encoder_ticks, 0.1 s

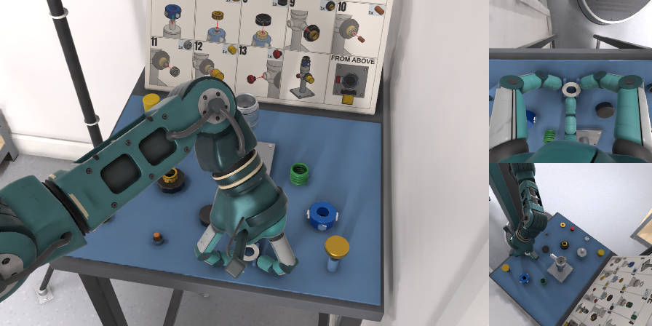R joints 32 17 78 -40 -91 -97, 387 -272 1, 0 0 -100, 45 90 0, 33, tips 0 -24 136, 22 13 136, -22 12 136. Torso joints 767. Base. Camera 14 -358 613, 65 16 -74, 23 -97 -1
2408,2241,2939,1596,1017,942,33,0,-24,136,22,13,136,-22,12,136,767,0,0,2048

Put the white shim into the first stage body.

2413,2235,2948,1596,1018,936,26,0,-21,136,18,10,136,-18,10,136,767,0,0,2048
